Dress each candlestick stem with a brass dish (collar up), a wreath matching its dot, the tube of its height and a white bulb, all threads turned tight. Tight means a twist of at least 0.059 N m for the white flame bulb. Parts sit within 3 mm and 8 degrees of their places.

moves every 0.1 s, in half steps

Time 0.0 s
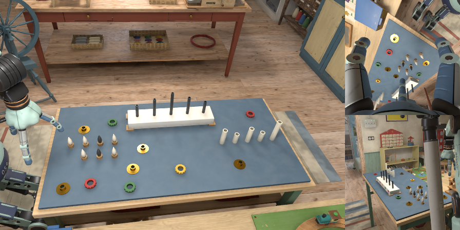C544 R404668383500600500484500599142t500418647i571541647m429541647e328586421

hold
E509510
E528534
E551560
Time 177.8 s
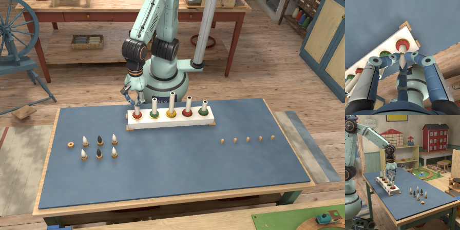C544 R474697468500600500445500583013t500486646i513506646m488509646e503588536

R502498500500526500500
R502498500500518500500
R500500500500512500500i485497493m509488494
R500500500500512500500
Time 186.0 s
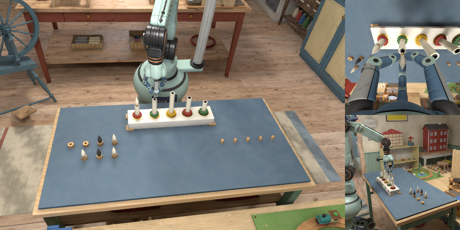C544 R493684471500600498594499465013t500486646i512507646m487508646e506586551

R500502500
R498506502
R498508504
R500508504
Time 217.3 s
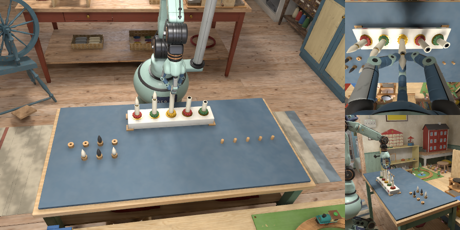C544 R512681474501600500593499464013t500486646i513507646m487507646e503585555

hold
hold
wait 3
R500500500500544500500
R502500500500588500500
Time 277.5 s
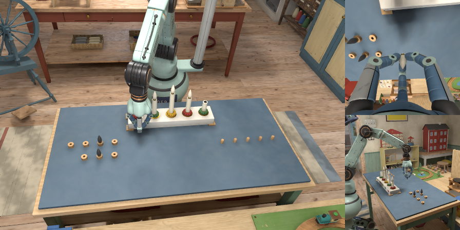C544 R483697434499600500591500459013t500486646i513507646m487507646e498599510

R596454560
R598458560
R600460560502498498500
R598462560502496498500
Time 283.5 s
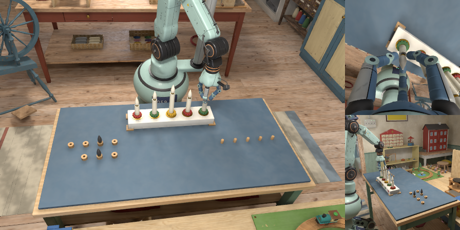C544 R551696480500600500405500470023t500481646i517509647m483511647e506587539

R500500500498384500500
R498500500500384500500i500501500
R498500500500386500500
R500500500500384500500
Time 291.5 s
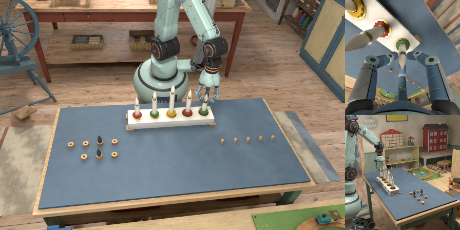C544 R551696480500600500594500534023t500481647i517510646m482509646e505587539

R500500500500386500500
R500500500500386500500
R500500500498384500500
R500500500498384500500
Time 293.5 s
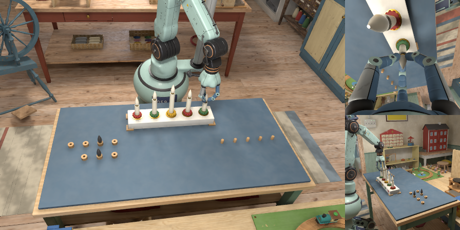C544 R551696480500600500573500568013t500486646i513507646m488507646e506587539

R502500500500610500500t500510495
R502500500500610500500
R502500500500610500500
R502500500500610498500
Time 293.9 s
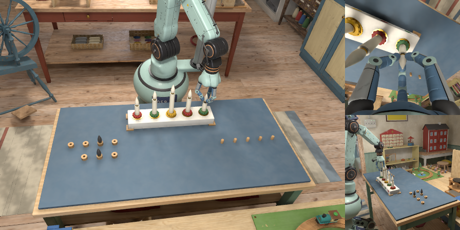C544 R551697480500600500600500491013t500486646i513507646m487506646e506587539

R502500500502610498500
R502500500502610498500
R502500500500610500500
R502500500500612500500
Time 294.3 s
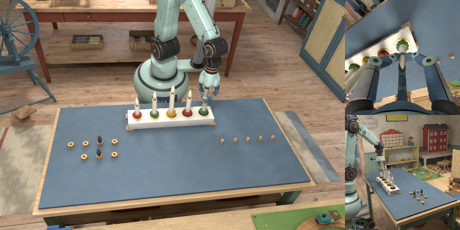C544 R551697480500600500568500427013t500486646i513507646m487506646e506587539

R502500498500612500500
R502500498500610498500
R502500498500608498500
R502500498500610500500
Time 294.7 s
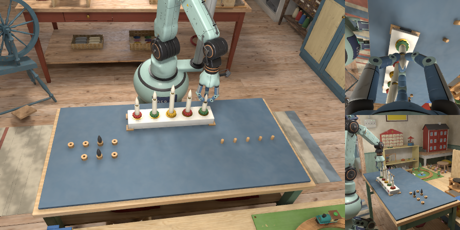C544 R551697480500600500480500402013t500486646i513507646m487506646e506587539

R502500498500610500500
R500500498500610498500
R500500498500610498500
R500500498500612500500
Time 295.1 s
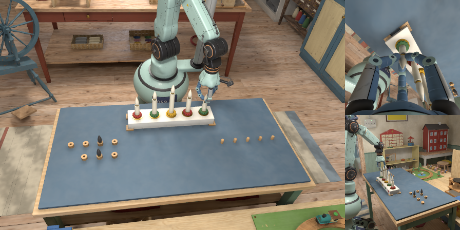C544 R551697480500600500413500450013t500486646i513507646m487506646e506587539

R500500498500610500500
R500500498500610500500
R500500500500612500500
R500500500500610498500
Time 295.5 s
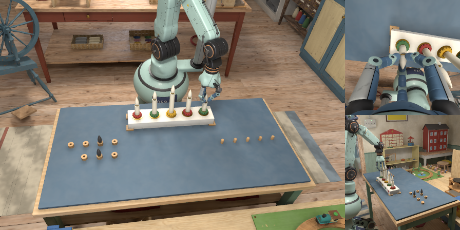C544 R551697480500600500405500532013t500486646i513508646m487507646e506587539

R500500500500602498500t500507497i492496496m509495496
R500500500500560500500t500502499i497499499m503498499
Rt500499500i501501500m499500500
R500500500500492500500t500497500i502501500m497501500
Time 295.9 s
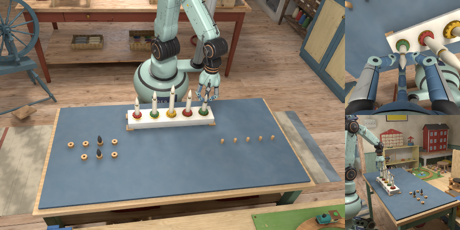C544 R551697480500600500423500564015t500485647i514508646m486507647e505587539

R500500500500474500500t500496500i503502500m497502500
R500500500500440500500
R500500500500408500500i501501500
R500500500500394500500t500499500i501500500m499501500
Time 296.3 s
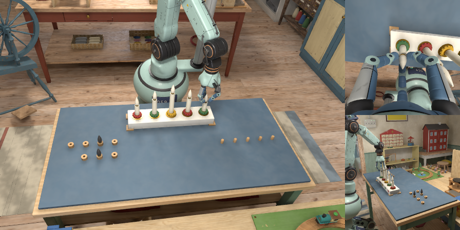C544 R551697480500600500403500525022t500481647i516510646m483509647e505587539

R500500500500392500500t500499500i501500500
R500500500498392500500
R500500500498392500500t500499500
R500500500500392502500m500501500
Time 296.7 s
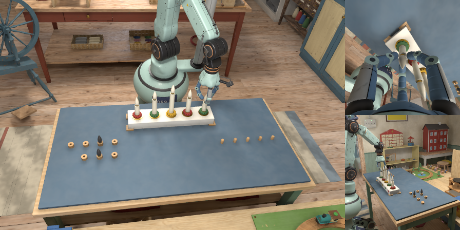C544 R551697480500600500422500438023t500480647i517510646m483509647e505587539

R500500500500390502500
R500500500500390500500
R500500500500392500500
R500500500500390500500
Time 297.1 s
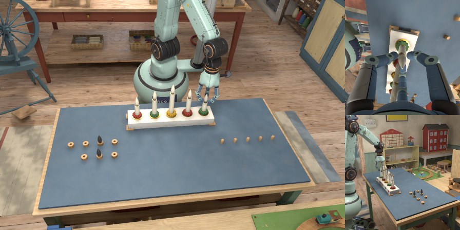C544 R551697480500600500494500400024t500480647i517510646m483510647e506587539

R500500500500390500500
R500500500498390500500
R500500500498390500500
R500500500500390500500
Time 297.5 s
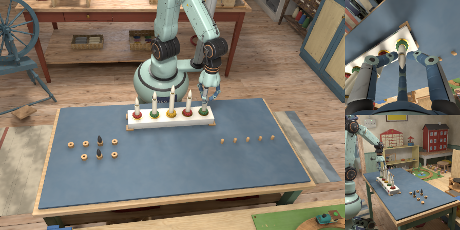C544 R551697480500600500571499429024t500480647i517510646m483510647e505587539

R500500498500390502500
R500500500498392502500
R500500500500392500500
R500500500500390500500
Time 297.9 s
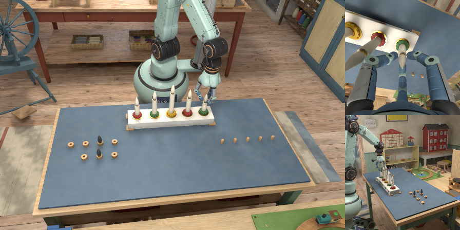C544 R551697480500600500600500505024t500480647i517510646m483510647e506587539

R500500500500390500500
R500500500498392500500
R500500500498398500500t500505500i496498500m504497500
R500500500500428500500
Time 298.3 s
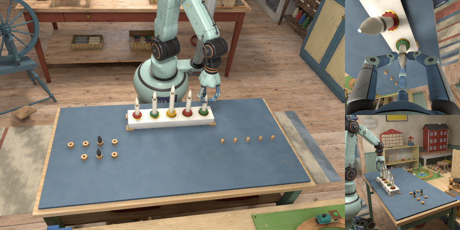C544 R551697480501600500573500569022t500481647i517509646m483510647e505587539

R500500500500462500500t500505500i496498500m504497500
R500500500500484500500t500505500i498499500m505497500
Rt500500499i500499500m505497500
Rt500503498i496497498m504498498
Rt500506497i491494496m508496495
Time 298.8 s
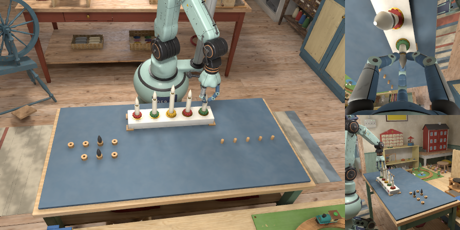C544 R551697480501600500559500581015t500484647i514509647m487507648e506587539

R500502500500508500500t500508497i490494495m508496494
R500500500500544500500
R500500500500582500500
R500500500500600500500i490494495m509495496
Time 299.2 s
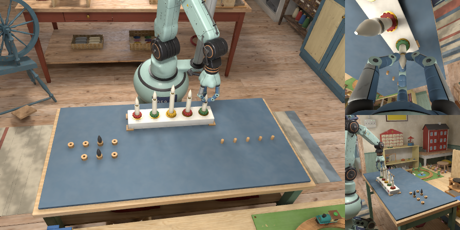C544 R551697480500600500576500565013t500486646i513508647m488507646e506587539

R500500500500604500500t500508496i489493494m510494495
R500500500502604500500t500509496i488493493m511494494
R500500500502604500500
R502500500500604500500
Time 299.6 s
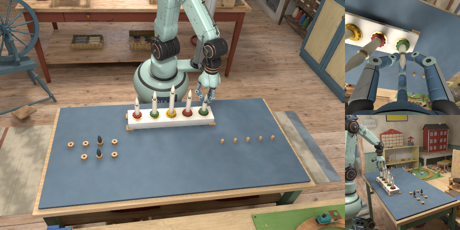C544 R551697480500600500598500481013t500486646i513508646m488506646e506587538

R502500502500604500500
R500500500500604498500
R502500500500604498500
R502500500500602500500
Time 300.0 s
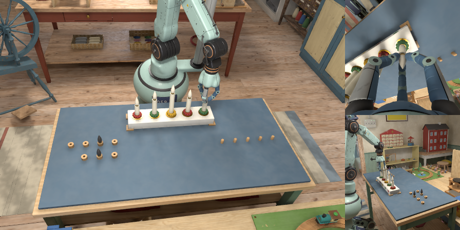C544 R551697480500600500564500423013t500485646i513508646m488506646e506587539

R502500500502604500500
R502500500500604498500
R502500500500600498500
R502500500500576500500
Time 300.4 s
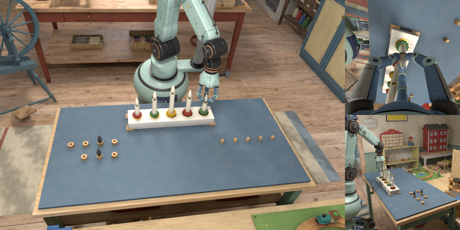C544 R550697480500600500481500402013t500486646i513508646m488506646e506587539

R502500498500550500500
R502500498500538500500
R502500498500536500500
R502500498500536500500
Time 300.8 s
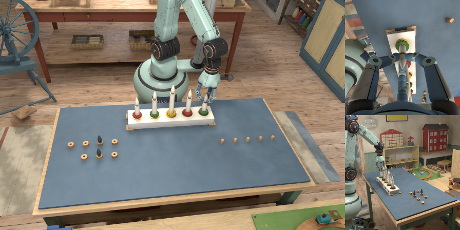C544 R551697480500600500449500414013t500486646i512508646m487506646e506587538

R502500498500536498500
R502500498500536498500
R502498498500536500500t500510495i490492494m513494493
R502498498500536500500
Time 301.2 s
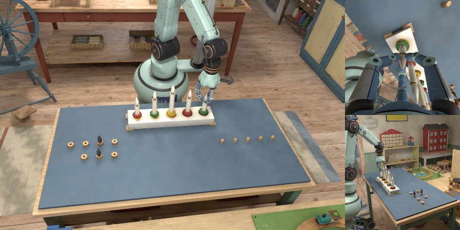C544 R551697480500600500428500431013t500486646i513508646m488506646e506587538

R502500498498536500500
R502500498498536500500
R502498498500536500500
R502498498500536500500
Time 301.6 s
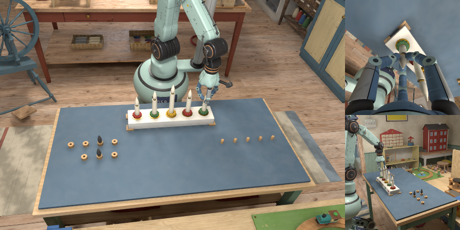C544 R551697481500600500411500453013t500486646i514507646m489508646e506587539

R502500496500536500500i487494493m511492493
R502498496500536500500
R502498498500536498500
R500500498500536498500t500509496m510490494
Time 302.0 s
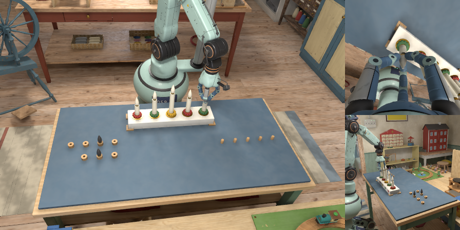C544 R551697481500600500402500480013t500486646i514506646m489509646e506587538

R500498498500534500500
R502498498500526500500i486497494m509489494
R502500498498518500500
R500500498498514500500m508487493
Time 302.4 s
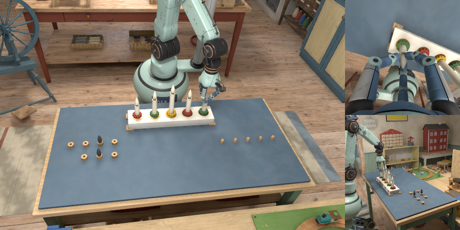C544 R551697481500600500400500500013t500486646i514506646m490509646e506587539

R500498496500512500500
R500500500500498500500i485498493
hold
hold
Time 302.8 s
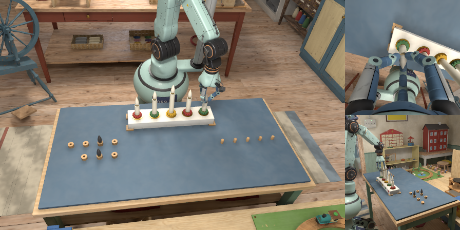C544 R551697481500600500400500502013t500486646i514506646m489508646e505587539

hold
Ri485499493m507487493
Rt500507497i490498496m506493496
Rt500502499i497500499m502497499
Rt500499500i501501500m499501500
Rt500496500i503502500m497501500
Rt500495500i504503500m494502500
Rt500493500i505504500m493502500
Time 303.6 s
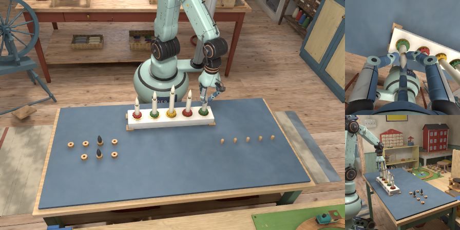C544 R551697481500600500400500501018t500483646i516508647m487510646e505587539

Rt500496500i502503500
Rm497500500
R500496500
R500480500
